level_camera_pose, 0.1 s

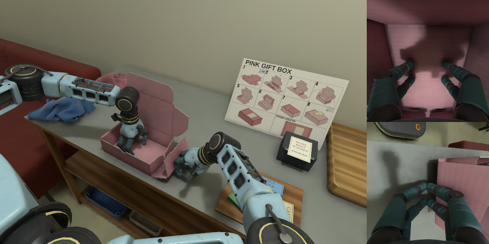R 22 580 458, -50 81 29, -71 -58 40, 0, tips 19 -8 131, 19 4 129, -19 4 129, -19 -8 132. L -164 596 571, 0 100 0, 49 0 87, 53, tips 19 35 131, 19 -34 131, -19 -35 131, -19 36 131. Base. Camera 614, 3 63 78, 100 -5 0
R506645364450581529429442540000t500500500i500500500m500500500r500500500 L459649393500600500549500587053t500500500i500500500m500500500r500500500 B500500500

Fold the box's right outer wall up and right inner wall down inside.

R498642368450582528429443540000t500505498i500499500m500499500r500507497 L459651393500600500549500587050i500501501r500501500
